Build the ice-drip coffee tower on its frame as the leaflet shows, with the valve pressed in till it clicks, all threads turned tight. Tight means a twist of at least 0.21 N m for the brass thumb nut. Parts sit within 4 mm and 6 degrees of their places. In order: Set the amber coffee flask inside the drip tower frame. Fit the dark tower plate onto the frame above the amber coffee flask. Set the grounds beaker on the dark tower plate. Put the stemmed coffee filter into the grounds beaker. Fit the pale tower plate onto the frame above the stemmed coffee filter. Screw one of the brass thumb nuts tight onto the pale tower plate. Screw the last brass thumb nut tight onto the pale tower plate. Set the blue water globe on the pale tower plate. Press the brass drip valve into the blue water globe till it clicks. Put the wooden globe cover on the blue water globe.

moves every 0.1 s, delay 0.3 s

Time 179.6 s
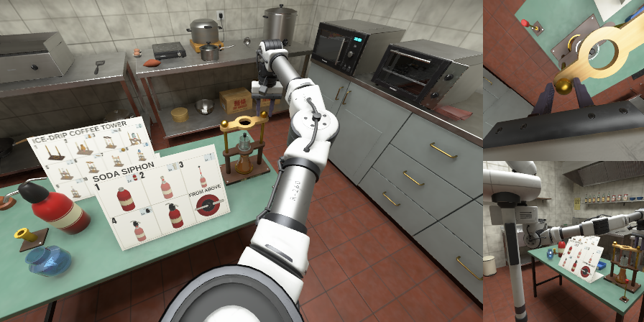C546 R521600412499600500400499504038e534557325 E493546

hold
hold
hold
hold
hold
R500500500500504500500
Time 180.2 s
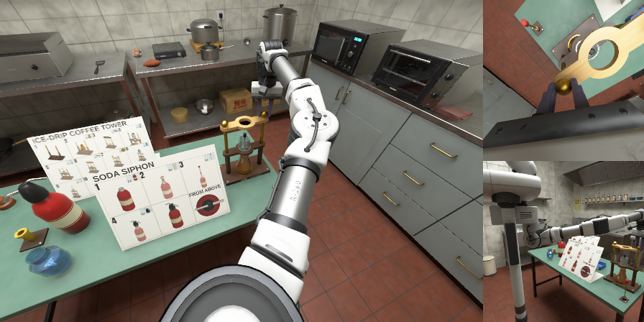C546 R521600412499600500400499504029e534557324 E493546

R500500500500523500500
R500500500500543500500
R500500500500553500500
R501500500500555500500
R501500500500555500500
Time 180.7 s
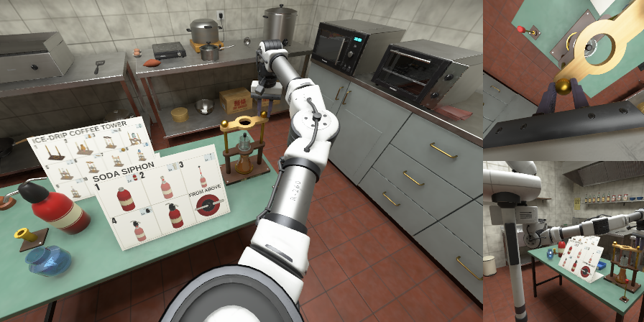C546 R521600412499600500403500526028e534557324 E493546

R501500500500555500500
R501500500501555500500
R501500500501556500500
R501500500501556501500
R501499500501555501500
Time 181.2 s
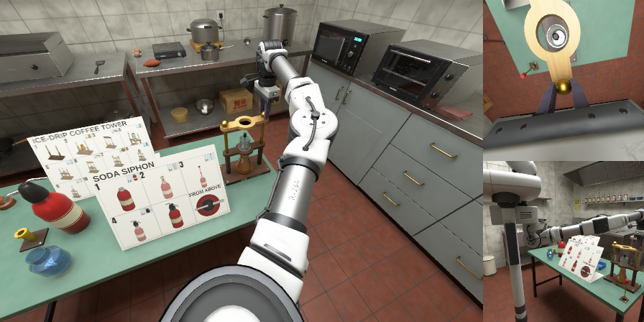C546 R521600412500600499469500595028e534556324 E493546

R501499500500555500500
R501499500500556500500
R501499500500556500500
R501499500500555500500
R501499500500555500500
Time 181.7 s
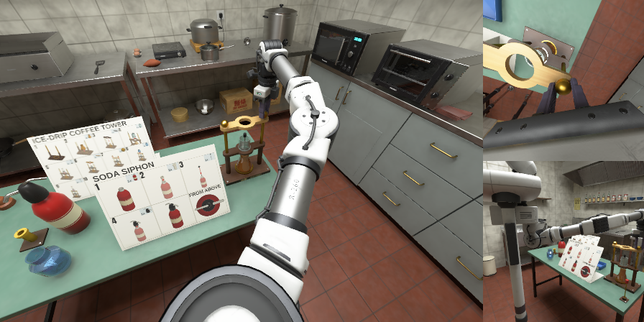C546 R521600412499600500564501577028e534555324 E493546

R501499499500556500500
R501499499500556500500
R501499500500555500500
R500499500501555500500
R500499500501556500500
